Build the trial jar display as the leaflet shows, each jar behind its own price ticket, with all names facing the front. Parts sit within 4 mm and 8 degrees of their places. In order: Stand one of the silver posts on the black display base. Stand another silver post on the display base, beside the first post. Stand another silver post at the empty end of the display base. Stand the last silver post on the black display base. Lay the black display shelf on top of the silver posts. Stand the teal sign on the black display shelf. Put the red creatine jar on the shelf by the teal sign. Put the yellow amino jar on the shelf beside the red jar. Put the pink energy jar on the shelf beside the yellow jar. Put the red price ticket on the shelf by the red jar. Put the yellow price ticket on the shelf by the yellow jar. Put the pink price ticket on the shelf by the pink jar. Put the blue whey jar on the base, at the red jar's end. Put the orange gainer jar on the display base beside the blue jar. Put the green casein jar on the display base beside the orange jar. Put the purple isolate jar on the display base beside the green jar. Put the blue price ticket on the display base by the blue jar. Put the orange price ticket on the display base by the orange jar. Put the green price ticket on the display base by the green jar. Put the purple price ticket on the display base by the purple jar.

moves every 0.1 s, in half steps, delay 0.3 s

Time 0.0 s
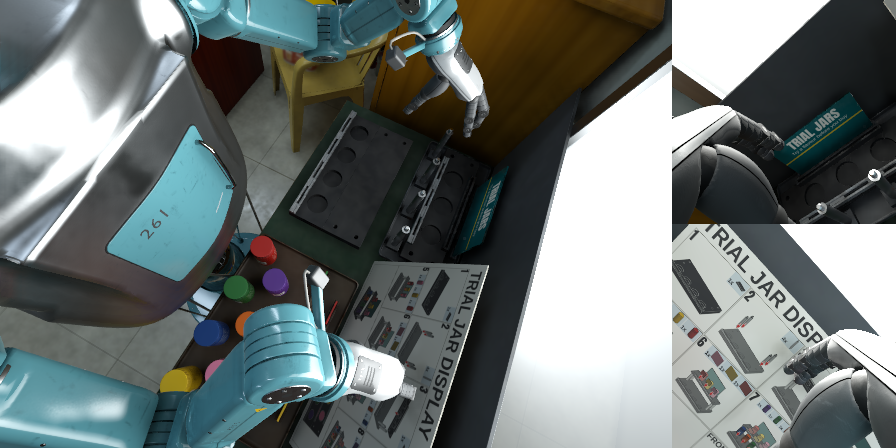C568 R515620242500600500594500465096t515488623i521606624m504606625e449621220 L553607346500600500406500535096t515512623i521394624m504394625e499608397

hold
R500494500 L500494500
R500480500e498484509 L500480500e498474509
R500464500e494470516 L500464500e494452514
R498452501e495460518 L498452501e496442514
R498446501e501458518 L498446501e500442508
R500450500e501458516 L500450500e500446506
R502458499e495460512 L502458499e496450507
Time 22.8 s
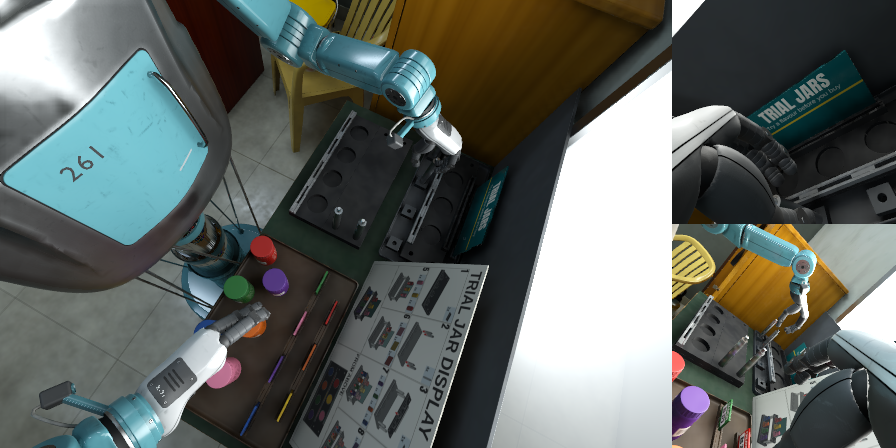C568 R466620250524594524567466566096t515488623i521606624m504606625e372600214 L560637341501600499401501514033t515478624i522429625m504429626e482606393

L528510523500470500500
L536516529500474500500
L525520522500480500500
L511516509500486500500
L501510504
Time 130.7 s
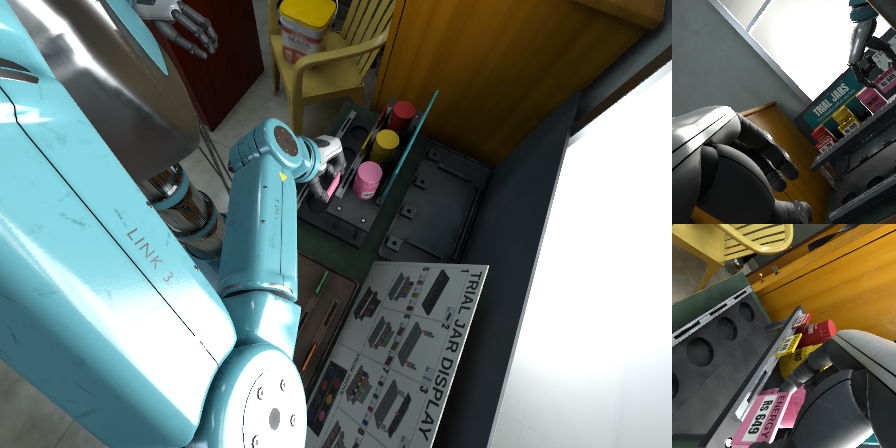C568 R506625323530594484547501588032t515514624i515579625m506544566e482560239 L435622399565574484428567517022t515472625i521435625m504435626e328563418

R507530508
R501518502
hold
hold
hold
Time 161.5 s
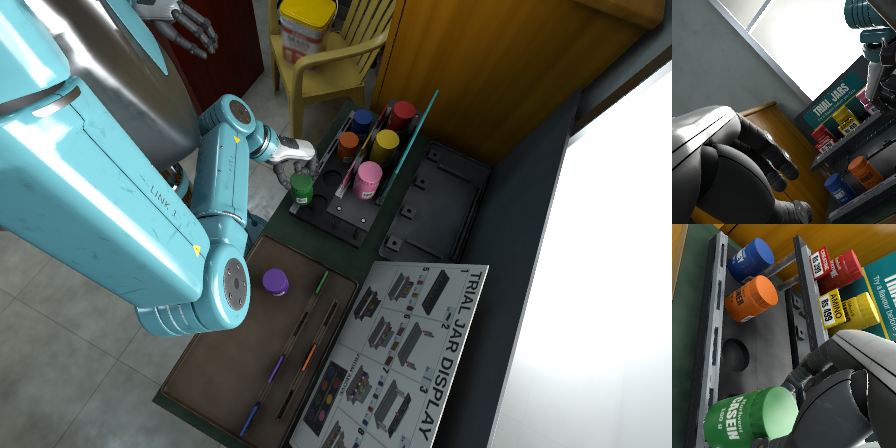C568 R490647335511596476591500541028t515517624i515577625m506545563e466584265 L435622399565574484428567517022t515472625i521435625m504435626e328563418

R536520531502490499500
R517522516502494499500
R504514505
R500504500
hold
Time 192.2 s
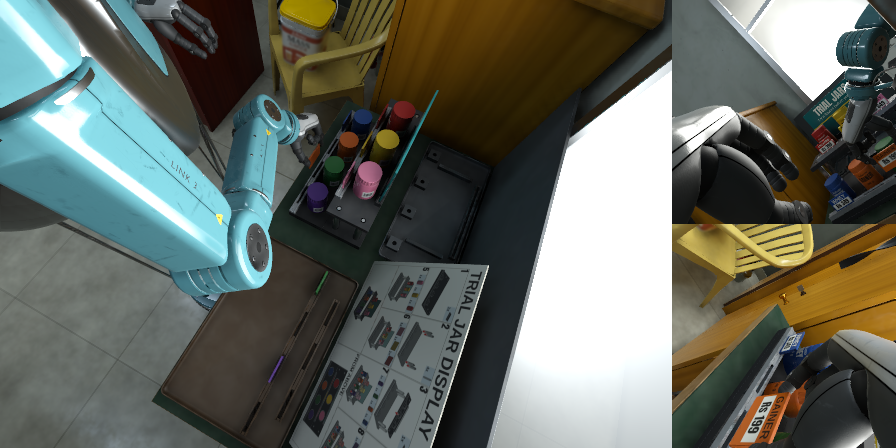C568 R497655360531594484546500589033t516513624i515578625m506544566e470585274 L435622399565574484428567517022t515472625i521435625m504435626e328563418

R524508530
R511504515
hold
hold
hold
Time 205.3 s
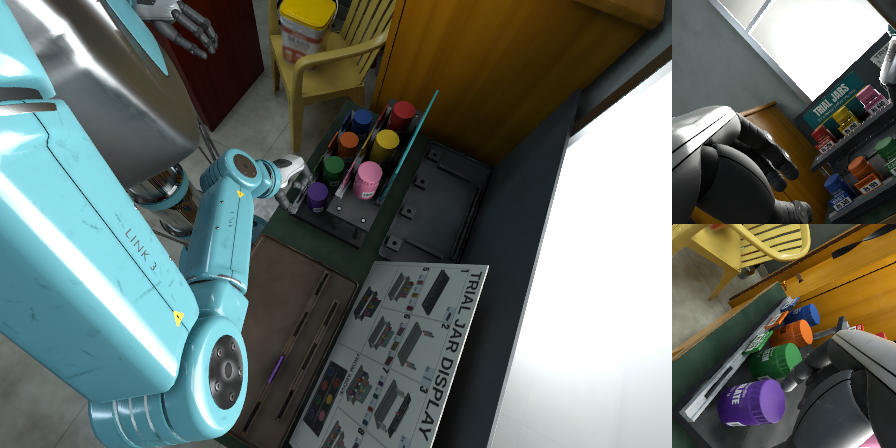C568 R487646321530594485545500589042t515507624i515586626m506544574e468569241 L435622399565574484428567517022t515472625i521435625m504435626e328563418

R488518391
R488518391
R488520391
R488522393e499466484
R486522393e501474489
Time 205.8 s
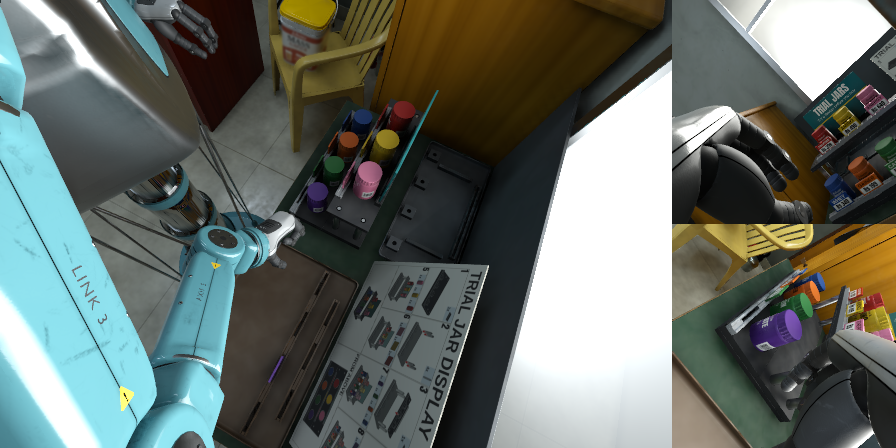C568 R484650292530594485545500589042t515507624i515586626m506544574e468553227 L435622399565574484428567517022t515472625i521435625m504435626e328563419

R486522393499500498500e497482490
R486524393
R485524394
R485522402
R489520416498502501500
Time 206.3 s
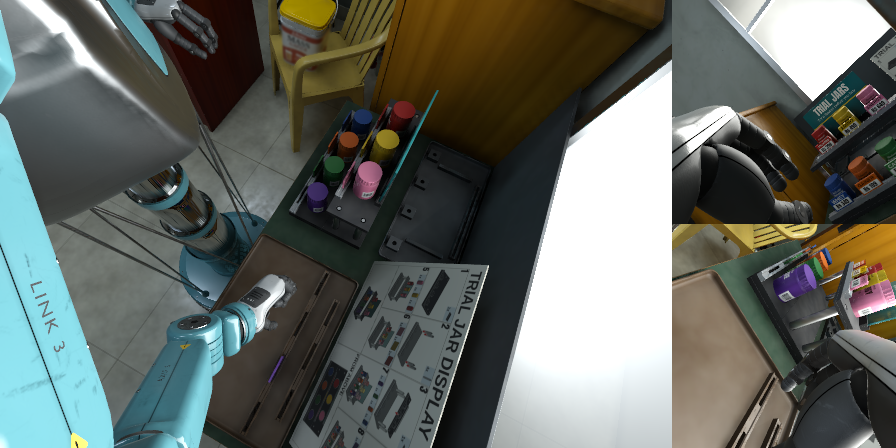C568 R481656263530594485545499589042t515507624i515586626m506544574e468544222 L435622399565574484428567517022t515472625i521435625m504435626e328563418

R493516437
R494512460
R496506480
hold
hold
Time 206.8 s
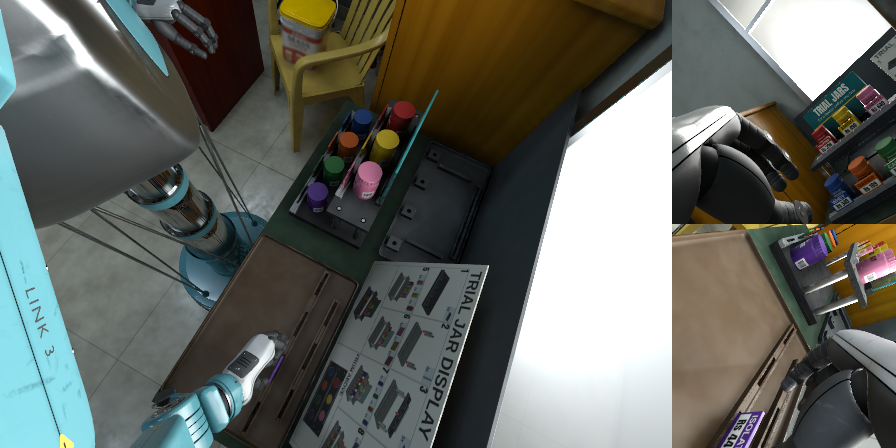C568 R478661239530594485546500589042t515507624i515586626m506544574e465545222 L435622399565574484428567517022t515472625i521435625m504435626e328563419

hold
R502514499
R503528497500502500500
R501532498
R500526500
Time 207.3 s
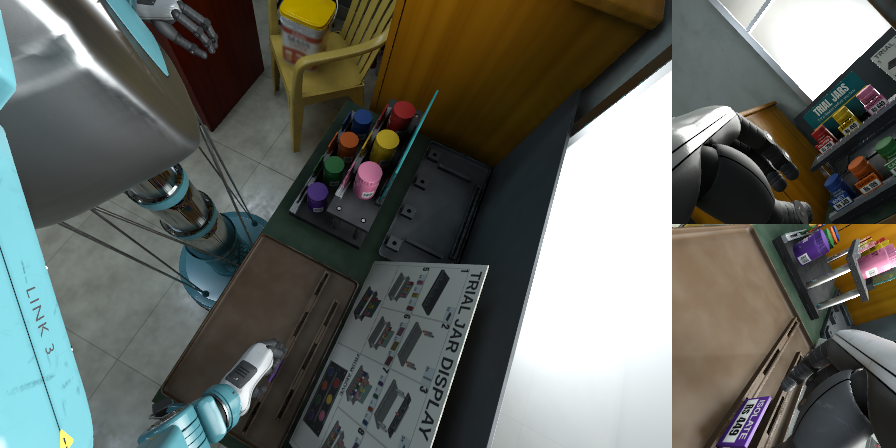C568 R477662236530594484546500589042t515507624i515586626m506544574e464546222 L435622399565574484428567517022t515472625i521435625m504435626e328563418

R500516500
hold
hold
Rt500502500i500498500
Rt500508500i500493500
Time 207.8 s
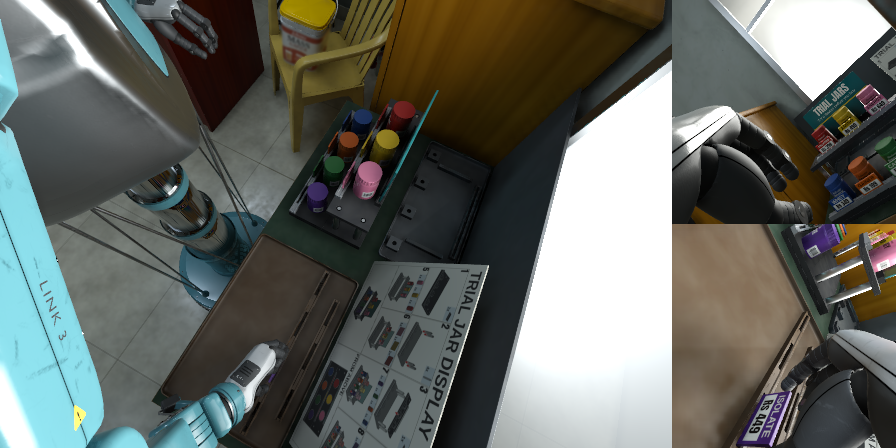C568 R478669236530594484547500589042t515507624i515586626m506544574e461552224 L435622399565574484428567517022t515472625i521435625m504435626e328564418

Rt500511500i500489500
Rt500501500i500499500
Rt500504500i500496500m500500498
Rm500500497
Ri500495499
Rt501506499i501494499m500500497
Rm500500497
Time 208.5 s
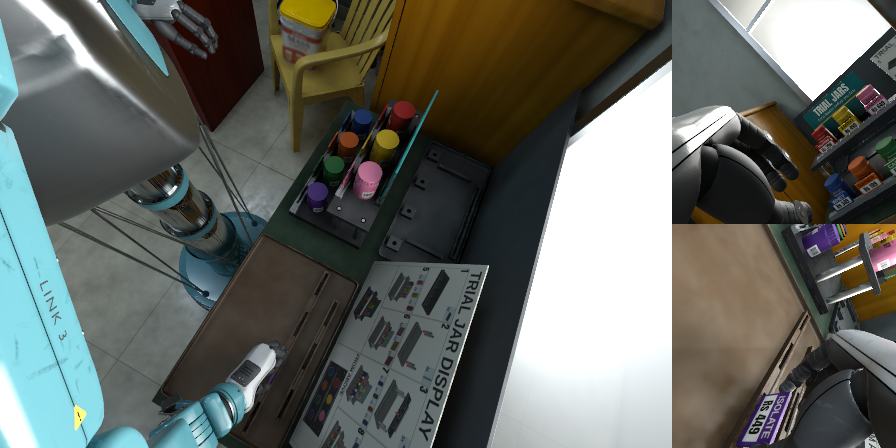C568 R478669236530594484547500589034t515513625i515580626m506544573e461552224 L435622399565574484428567517022t515472625i521435625m504435626e328564418

Rm500500497
Rt500506500i500495500m500500497
R500498500
R500484500
R499468504
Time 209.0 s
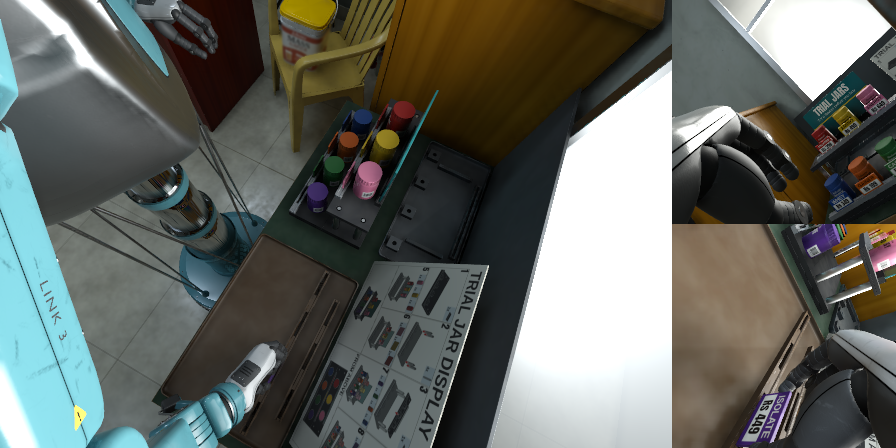C568 R478669236530594484547500589032t515514624i516579625m506544568e461552224 L435622399565574484428567517022t515472625i521435625m504435626e328564418

R492464523
R487466546
R480476571
R475486589
R474492600
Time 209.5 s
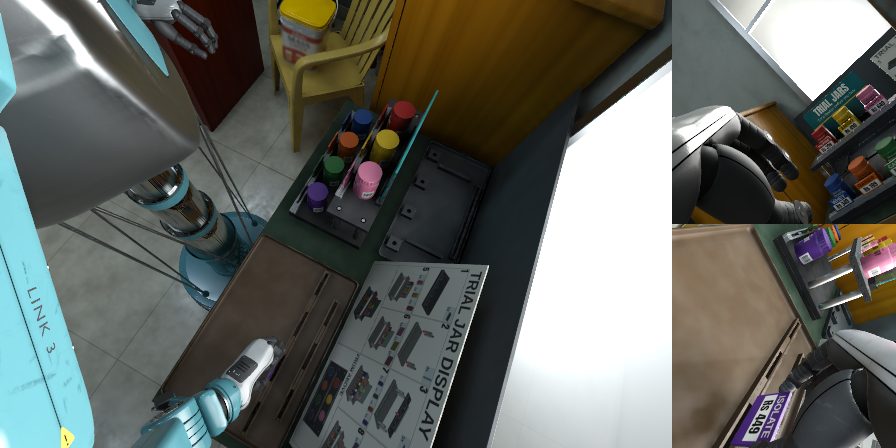C568 R477663239530594484547500588032t515514625i515579626m506544567e463547222 L435622399565574484428567517022t515472625i521435625m504435626e328564418

R473492602
R474494602
R479494603
R486494605
R492492605
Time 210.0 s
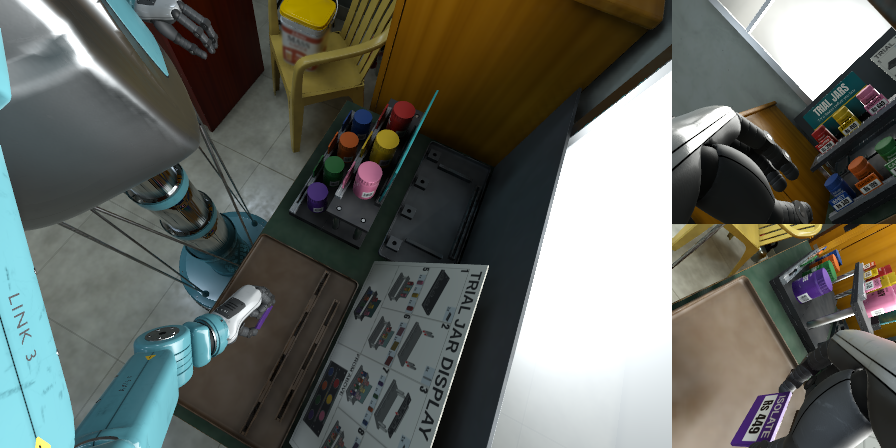C568 R470659264530594484547500588032t515514625i515579626m506544567e460547222 L435622399565574484428567517022t515472625i521435625m504435626e328564418

R500492604
R509492604
R519492603e502552541
R525492603e510552547
R535492600e514550552
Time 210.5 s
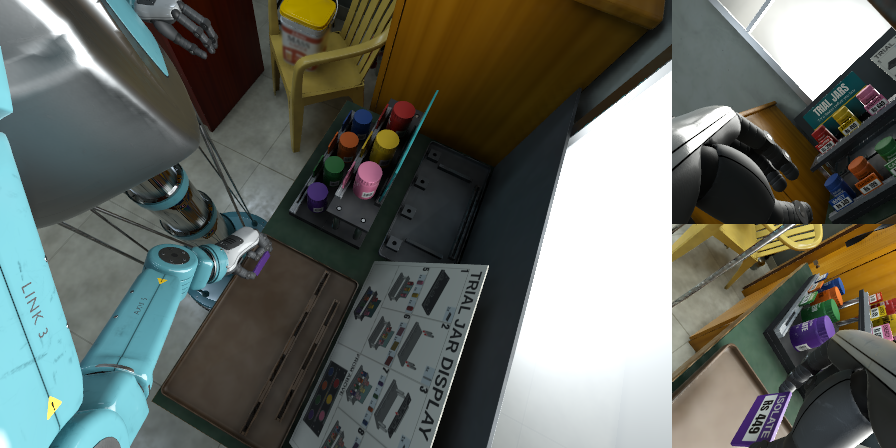C568 R468657292530594484547500588032t515514625i515579626m506544567e453558227 L435622399565574484428567517022t515472625i521435625m504435626e328564418

R542492596e519548555
R549492592e526544557
R552494589
R551500579
R545508566
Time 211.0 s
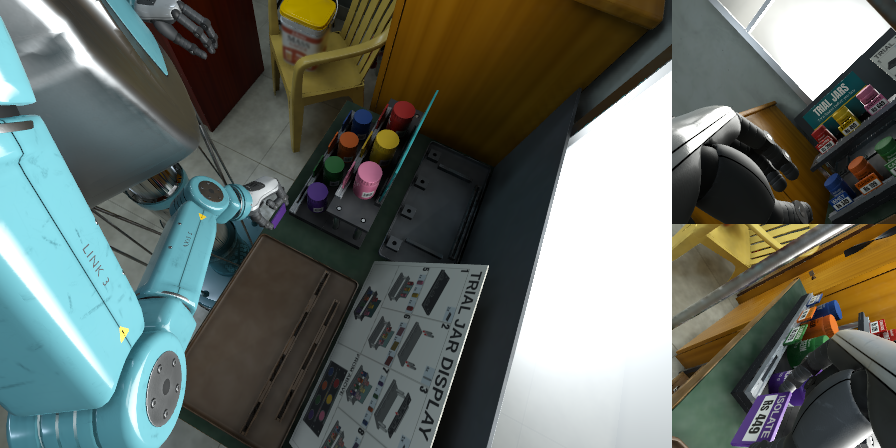C568 R475655317530594484547500588032t515514625i515579626m506544567e455572240 L435622399565574484428567517022t515472625i521435625m504435626e328563418

R531516541
R517522520
R504516507
hold
hold
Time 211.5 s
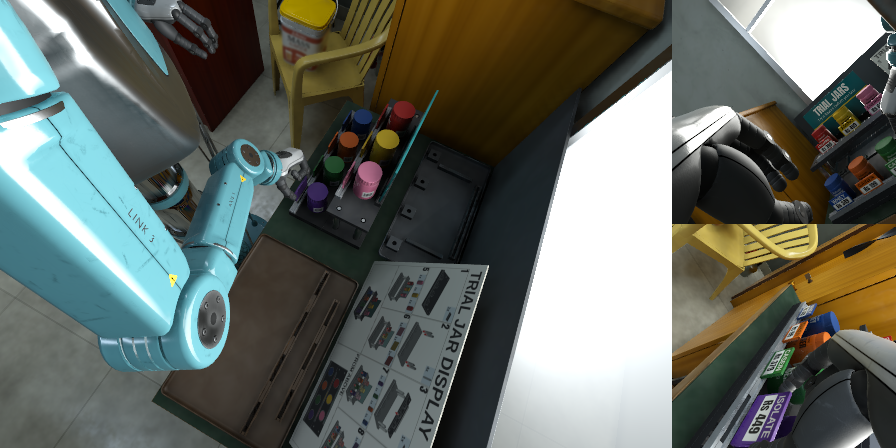C568 R487657336530594484547500589032t515514625i515579626m506544567e460581255 L435622399565574484428567517022t515472625i521435625m504435626e328563418

R500508500500498500500
R502518499
R500522500
R500520500
hold
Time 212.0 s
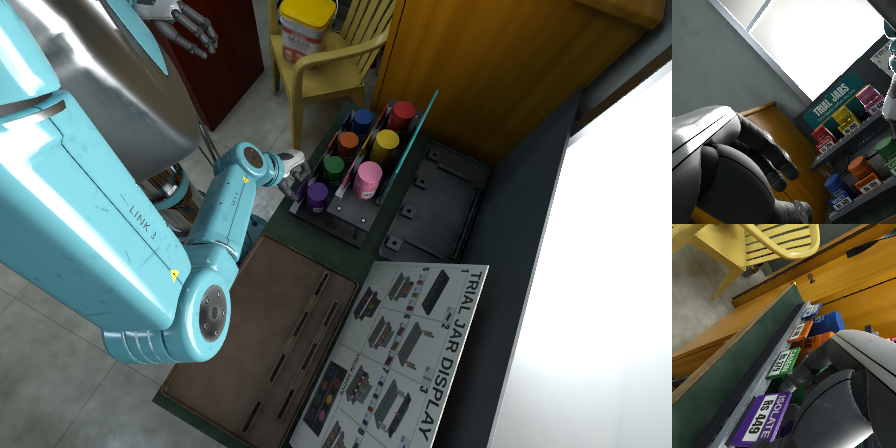C568 R488659336530594484546500589032t515514625i515579626m506544567e460582256 L435622399565574484428567517022t515472625i521435625m504435626e328563418

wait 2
Rt499502500i500497500
R500502500t499500500i500499500
Rt500499500i500501500
R500500500t501498500i500502500
Rt501498500i500503500
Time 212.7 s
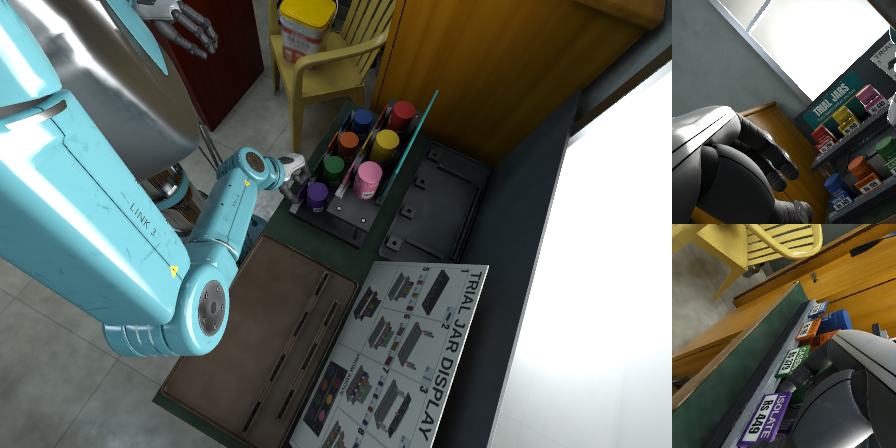C568 R488663336530594484546500589032t515514625i515579626m506544567e459583258 L435622399565574484428567517022t515472625i521435625m504435626e328563418

Rt500497500i500503500
Rt500495500i500504500m500500503
Rt500496500m500500505
Rm500500506
hold
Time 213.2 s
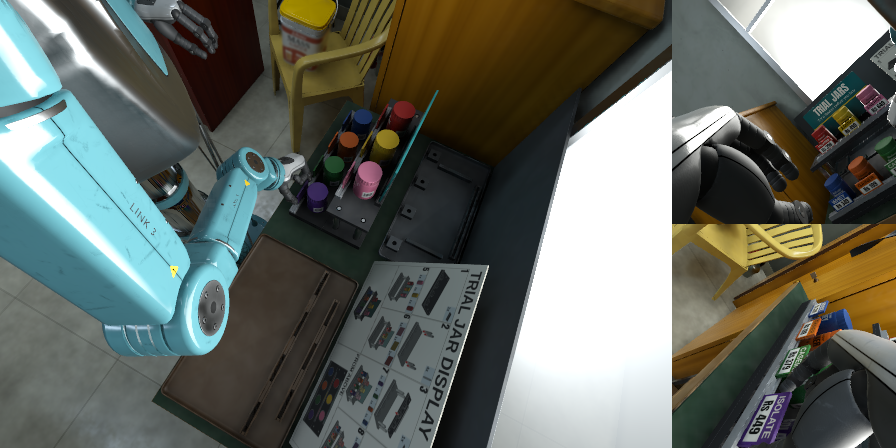C568 R488663336530594484546500589036t515512625i515582626m506544567e459583258 L435622399565574484428567517022t515472625i521435625m504435626e328563418

R500494500i500501500m500500503
R500482500
R499466498502502501500t500497500i500504500
R500452494506506500500
R499446484508510500500e502482464
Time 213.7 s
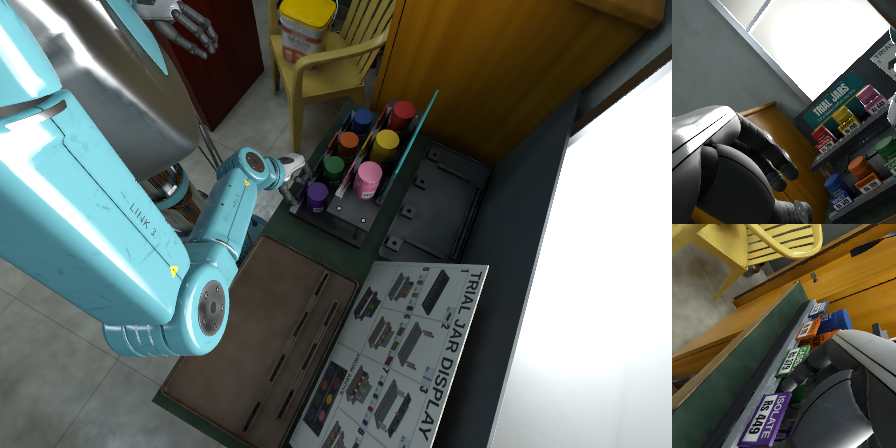C568 R488663336530594484546500589042t515508625i515585626m506544573e459583258 L435622399565574484428567517022t515472625i521435625m504435626e328563418

R495444468511514501500e496474453
R492452461515516500500e487472450
R493466462516518499500
R492476461518520499500
R491476450518520499500
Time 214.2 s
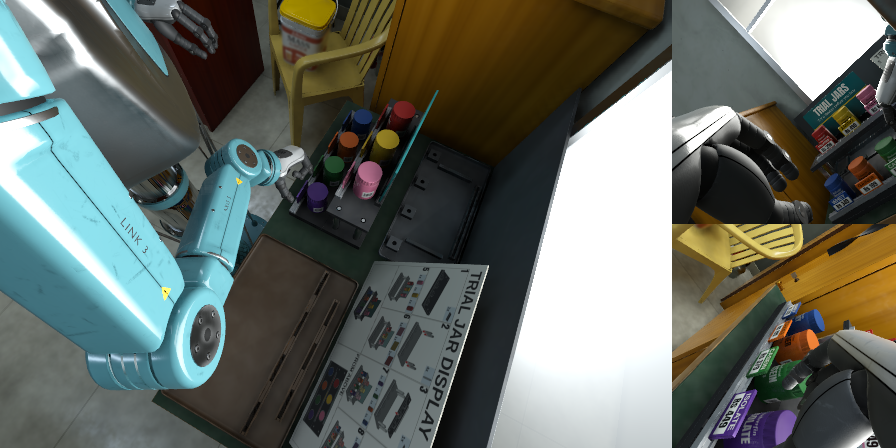C568 R487650333528595488552495585046t515505625i515589626m506543574e460578250 L435622399565574484428567517022t515472625i521435625m504435626e328563418

R488476439518520499500
R485474431518520499500
R485474429519522501500
R486474427519522501500
R486474427518520499500e472440456
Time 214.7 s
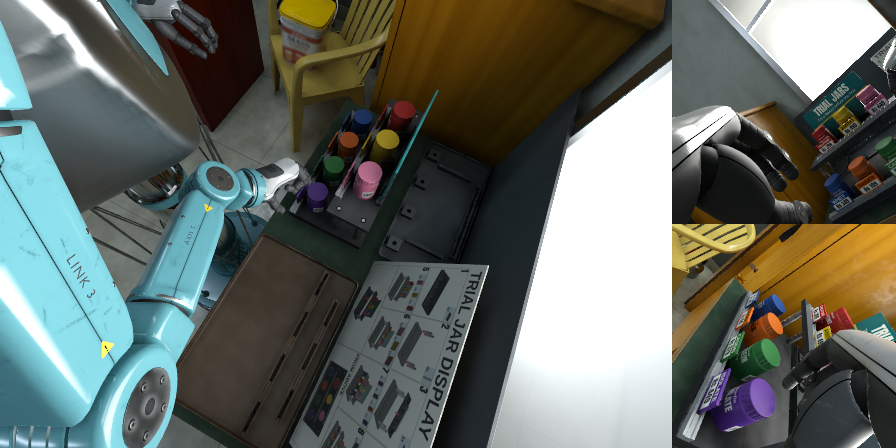C568 R485642320528596499566482573046t515505625i515589626m506543574e452569236 L435622399565574484428567517022t515472625i521435625m504435626e328563419

R485474429518520499500e478440463
R487476437516518499500
R490482447512516498500e493458477
R492486459510512499500e507468483
R496490472508510498500e515480489
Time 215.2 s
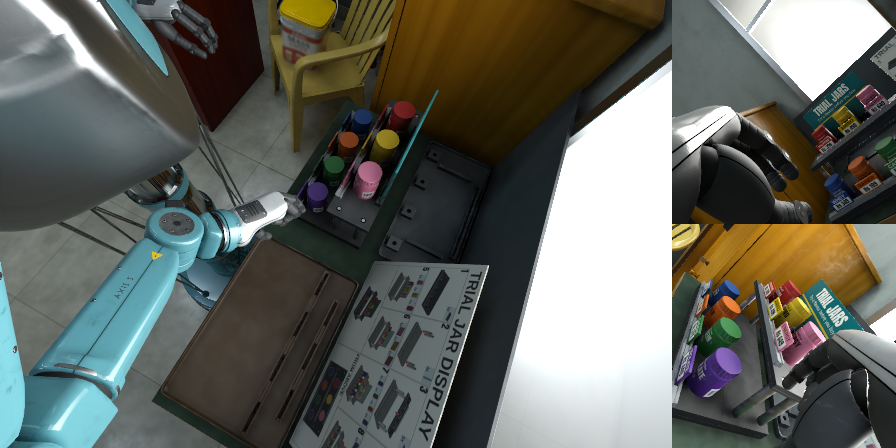C568 R481635302528595511578471555046t515505625i515589626m506543574e444553224 L435622399565574484428567517022t515472625i521435625m504435626e328563418

R497494484504506499500e515490495
R498498492e506496498
R499500498
hold
hold
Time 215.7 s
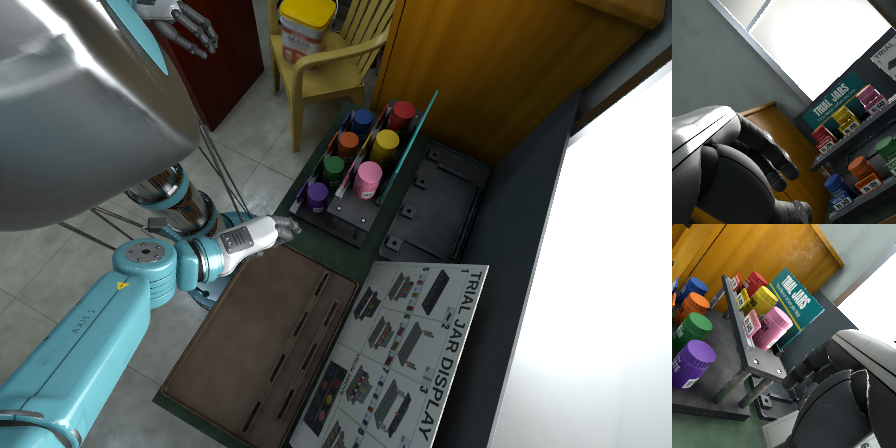C568 R479631292530594516583466544046t515505625i515589626m506543574e446545220 L435622399565574484428567517022t515472625i521435625m504435626e328563418

hold
hold
hold
hold
hold
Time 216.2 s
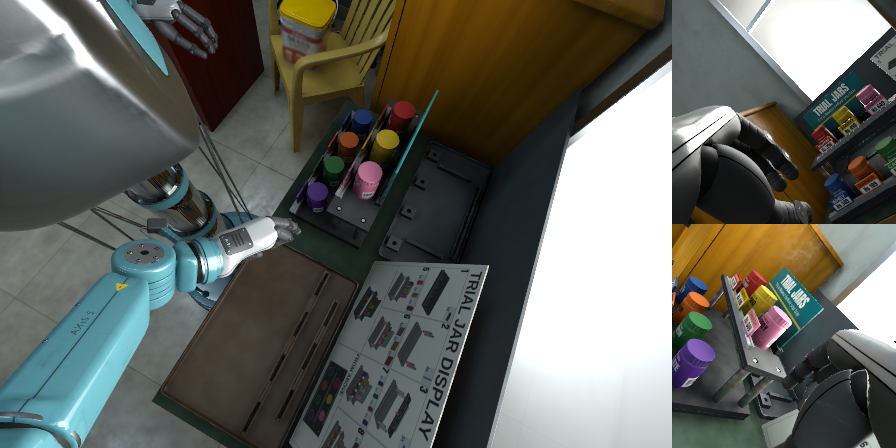C568 R479631292530594516583466544046t515505625i515589626m506543574e446545220 L435622399565574484428567517022t515472625i521435625m504435626e328563418

hold
hold
hold
hold
hold
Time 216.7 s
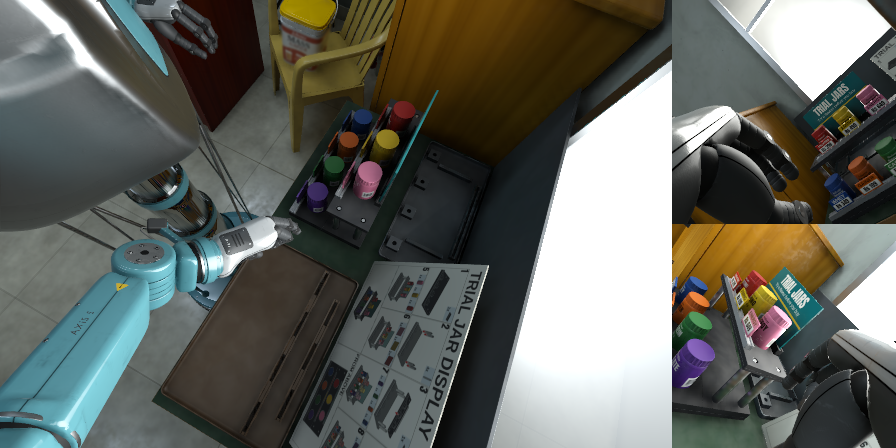C568 R479631292530594516583466544046t515505625i515589626m506543574e446545220 L435622399565574484428567517022t515472625i521435625m504435626e328563418

done
